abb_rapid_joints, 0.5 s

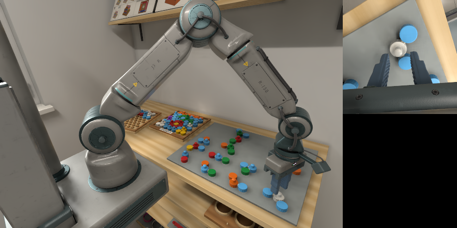R joints 31 45 -27 103 30 40 36, 385 -394 61, -1 1 -100, -93 36 1, 32. Torso joints 540. Base. Camera -123 -471 524, 63 66 -41, 69 -72 -9
MoveAbsJ [30.8,44.9,-26.6,103.4,30.0,39.5,36.3], vmax, fine, tool0;
g_MoveTo 31.5;
Set_torso [540.4];
Set_base [0.0,0.0,0.0];

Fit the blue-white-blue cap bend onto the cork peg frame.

MoveAbsJ [31.1,46.1,-26.3,102.9,30.5,38.6,36.5], vmax, fine, tool0;
